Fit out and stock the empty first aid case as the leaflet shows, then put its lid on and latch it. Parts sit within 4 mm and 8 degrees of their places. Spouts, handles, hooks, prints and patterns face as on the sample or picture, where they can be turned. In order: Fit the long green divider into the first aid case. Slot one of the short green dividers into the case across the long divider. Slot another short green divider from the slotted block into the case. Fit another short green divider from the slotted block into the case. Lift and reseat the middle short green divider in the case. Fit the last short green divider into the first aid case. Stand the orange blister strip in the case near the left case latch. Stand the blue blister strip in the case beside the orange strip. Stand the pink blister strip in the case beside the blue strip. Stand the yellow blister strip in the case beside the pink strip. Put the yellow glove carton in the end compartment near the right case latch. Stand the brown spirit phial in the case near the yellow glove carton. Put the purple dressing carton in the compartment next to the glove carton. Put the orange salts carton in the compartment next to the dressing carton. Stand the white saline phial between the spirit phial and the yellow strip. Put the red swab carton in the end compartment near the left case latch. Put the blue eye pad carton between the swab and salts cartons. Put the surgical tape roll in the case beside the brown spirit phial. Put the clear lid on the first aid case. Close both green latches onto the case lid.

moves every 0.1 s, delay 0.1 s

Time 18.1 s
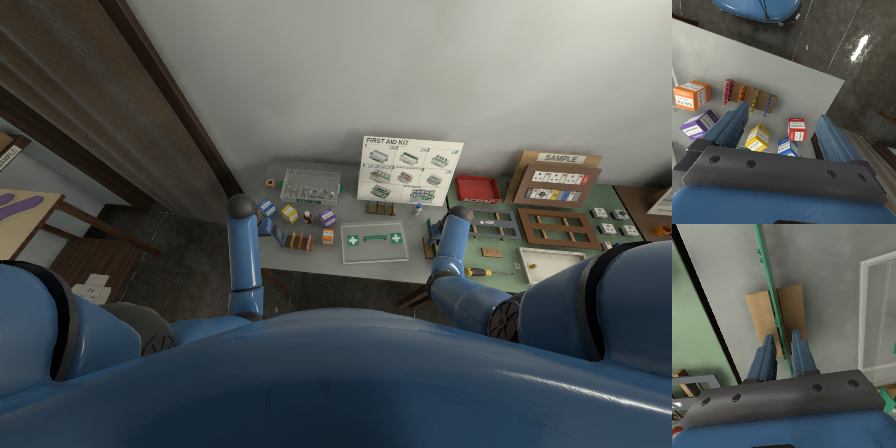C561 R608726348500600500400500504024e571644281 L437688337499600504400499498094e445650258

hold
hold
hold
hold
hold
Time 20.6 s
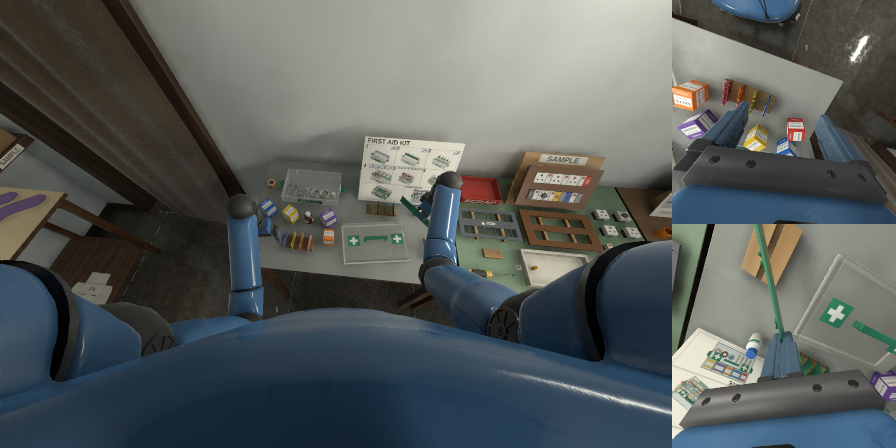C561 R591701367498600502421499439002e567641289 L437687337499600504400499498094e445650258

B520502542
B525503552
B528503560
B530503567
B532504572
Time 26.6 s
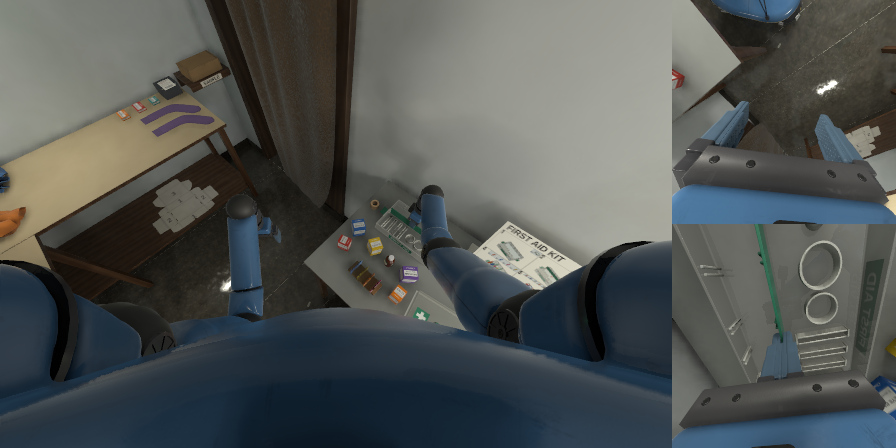C561 R589726371499600500431499428002e569634301 L437687337499600504400499498094e445650258

R500506500
R500499500
hold
R500500501
hold
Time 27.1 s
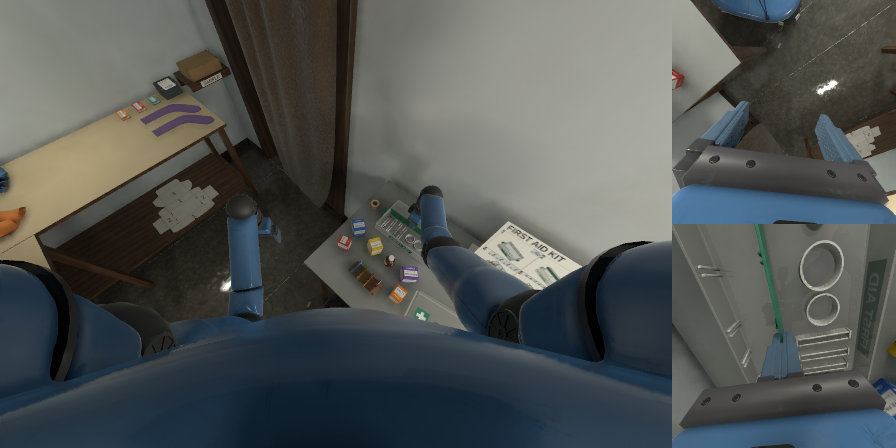C561 R589727370500600499431499427002e569634301 L437688336499600504400499498094e445650258

hold
hold
R500499500500500500511
hold
hold
hold
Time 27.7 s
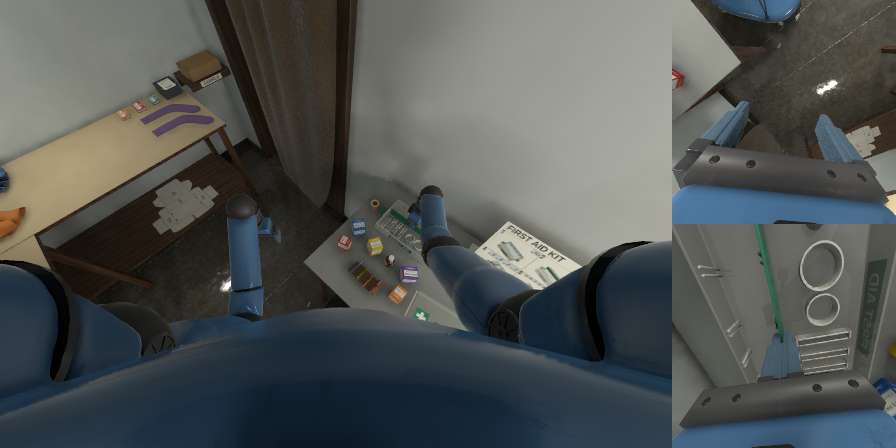C561 R589727370500600499431499427002e569634301 L437688336499600504400499498094e445650258

hold
R499500499
R500499499
R500495500
R500488500
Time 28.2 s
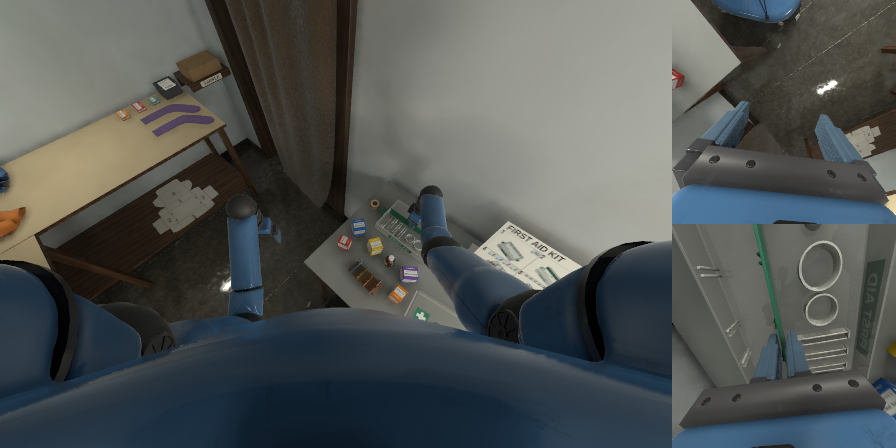C561 R589727370500600499431499427013e569634301 L437688337499600504400499498094e445650258

R500477499
R502469496500502500509
R507469489501506499500
R513475479502510498500
R521484467503515497500
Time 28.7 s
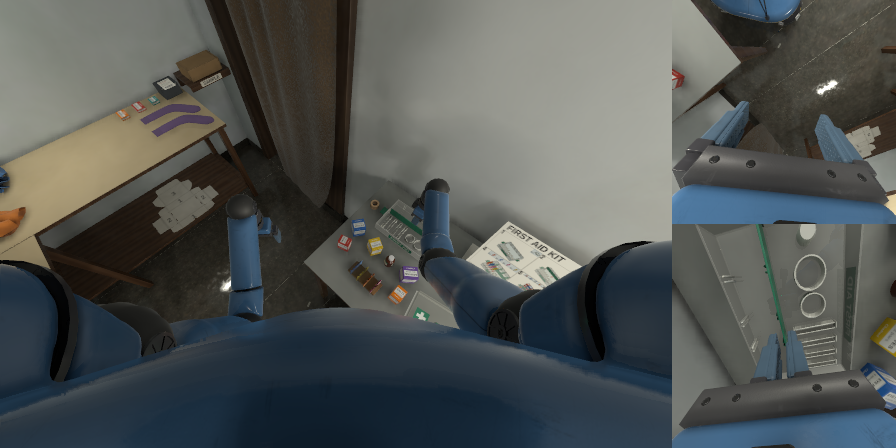C561 R590714368500600500428500430014e567639293 L437688336499600504400499498094e446650258

R529492457504520497500
R533497451505524497500
R534500449506525497500
R533500448506525498500
R533500449506525498500
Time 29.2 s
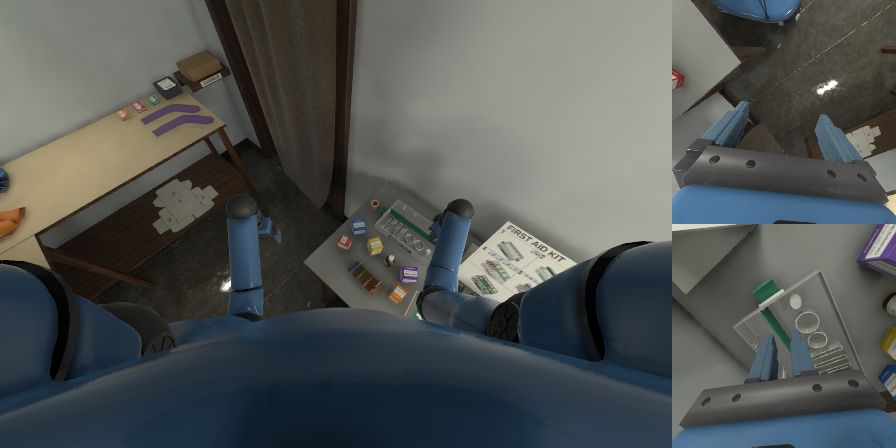C561 R605709345507599508408510463022e564648270 L437688337499600504400499498094e445650258

R533500449507525498500
R532500448507525498500
R531500448508525498500
R531500448509525499500
R531499447510526500500
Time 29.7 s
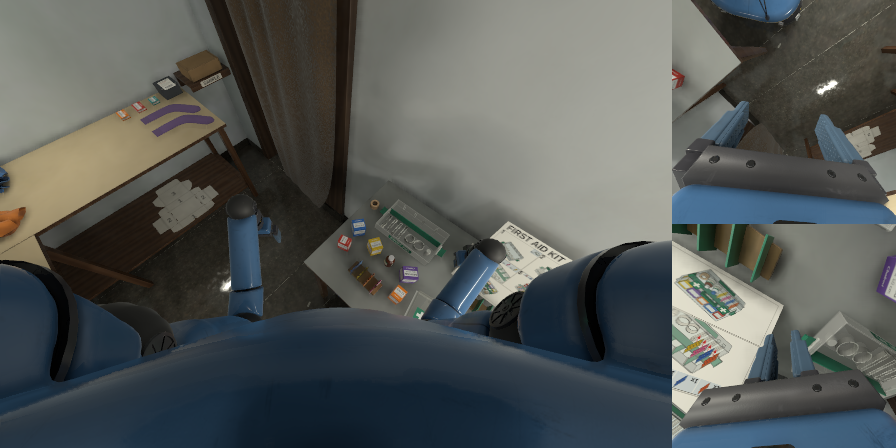C561 R623709316516597517402514512022e556651252 L437688336499600504400499498094e445650258

R530499447510526500500
R529500447510525500500
R528501450510523501500
R525504458509520501500
R520507467507515501500
